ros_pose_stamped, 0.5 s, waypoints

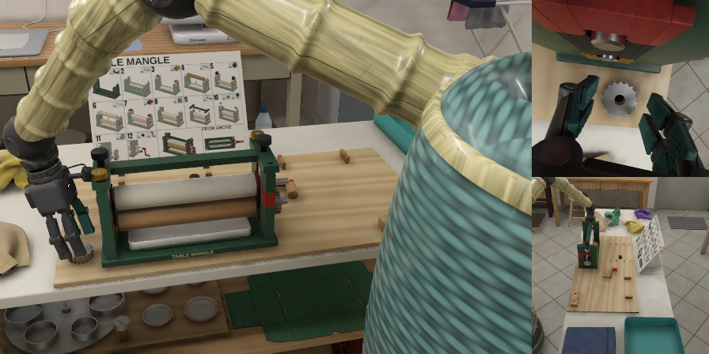R 853 -95 57, -17 -12 -98, -59 81 1, 65. Base. Camera 65 462 706, 46 -74 -49, -84 -54 2
pose: {position: {x: 0.8527, y: -0.0954, z: 0.0573}, orientation: {x: 0.309, y: -0.945, z: 0.029, w: 0.102}}
gripper: {position: 0.0646}
base: {forward: 0.0000, left: 0.0000, turn_left: 0.000}

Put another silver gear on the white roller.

pose: {position: {x: 0.8521, y: -0.0957, z: 0.0364}, orientation: {x: 0.310, y: -0.945, z: 0.030, w: 0.100}}
base: {forward: -0.0001, left: 0.0000, turn_left: 0.000}
